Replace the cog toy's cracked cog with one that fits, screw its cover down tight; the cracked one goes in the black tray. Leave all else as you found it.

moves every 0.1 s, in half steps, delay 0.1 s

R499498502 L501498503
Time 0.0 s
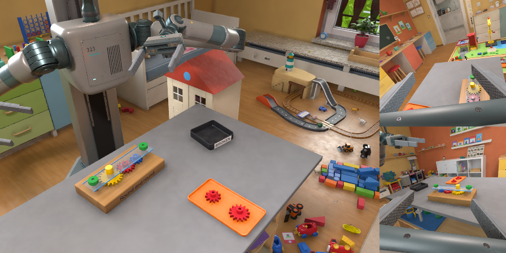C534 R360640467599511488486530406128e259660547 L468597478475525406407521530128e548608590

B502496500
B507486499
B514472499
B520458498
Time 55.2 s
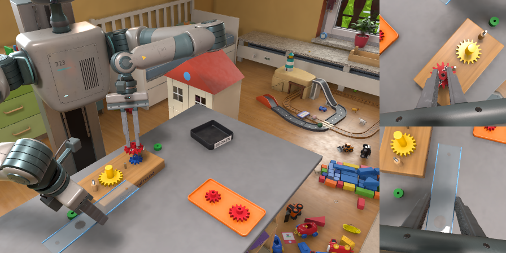C534 R439655386524592531579500439053e346609397 L454653458508593464402499478018e519583529

L637498608504458499500
L637500608503458499500
L637498608503458499500e539512650
L637500608501458498500e532514657
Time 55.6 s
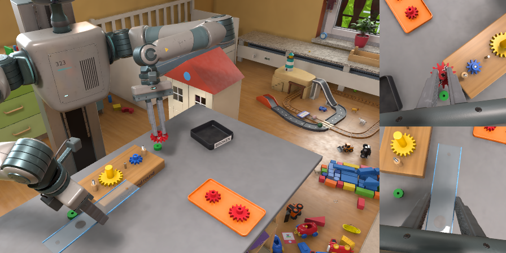C534 R439654386524592531579500439053e346609397 L475652473514594468409499458018e529585551

L637498608501458498500
L637498608499458497500
L637498608499458497500
L632506604499460497500
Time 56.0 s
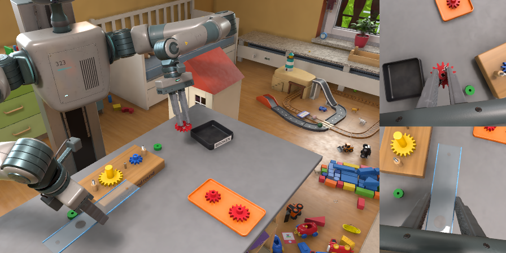C534 R439654386524592531579500439053e346609397 L499652491522594472422499437018e533588582

L626520599499462496500
L604544583499470496500
L574570559499478497500e493542572
L542588537499486497500
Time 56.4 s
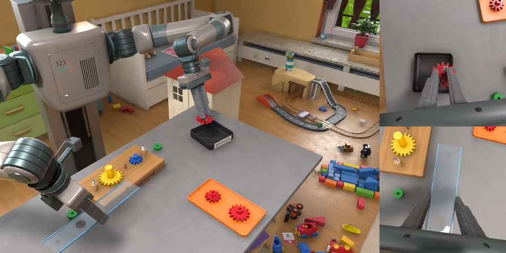C534 R439654386524592531579500439053e346609397 L516655504527593476434500425018e533593597

L518598520
L505592508
L501578504
L499560502
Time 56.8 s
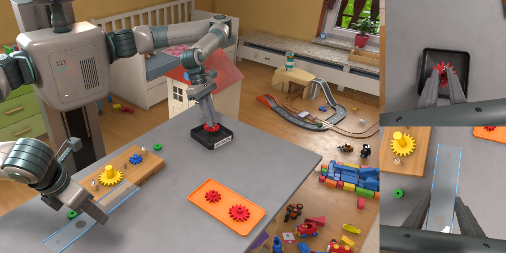C534 R439654386523592531579500439053e346609397 L521670508530593477439500421018e533601602

L497542501
L497526501
hold
hold
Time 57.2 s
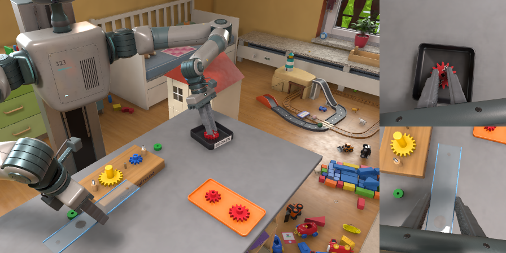C534 R439654386523592531579500439053e346609397 L521677508530593477439500421018e533603602

hold
hold
L498500499500500500521
hold
hold
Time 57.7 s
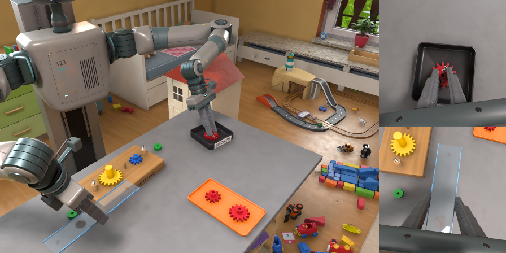C534 R439654386523592531579500439053e346609397 L521678508530593477439500421018e533604602

hold
L499482502
L499452502
L500428487500502500500
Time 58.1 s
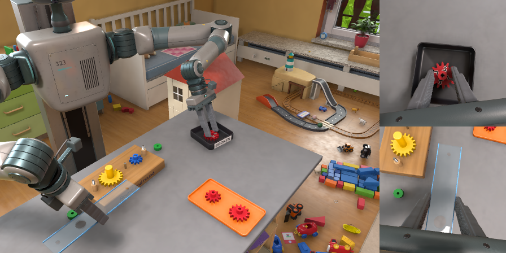C534 R439654386523592531579500439053e346609397 L521678508530593477439500421039e533604602

L503416463500504500500
L509428422500508500500
L515450384498512499500e511466395
L519472354498516499500e511474372
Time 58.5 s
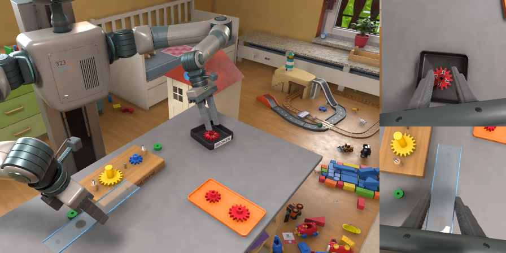C534 R439654386523592531579500439053e346609397 L522666502529593477437500422039e534598595

L521486337498518499500e507482360
L523494332496518499500e500490355
L522496329497518497500
L523496327497518497500
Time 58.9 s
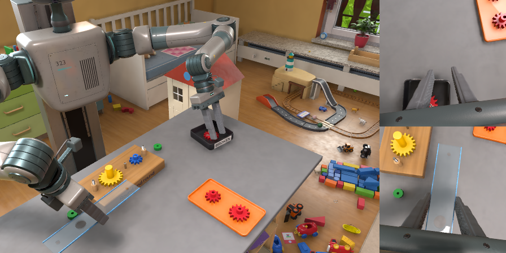C534 R439654386523592531579500439053e346609397 L526664478527593474431500428039e534595574

L523496327497518497500
L523496327495518496500
L524498330495518496500
L524496330495518496500e457512356
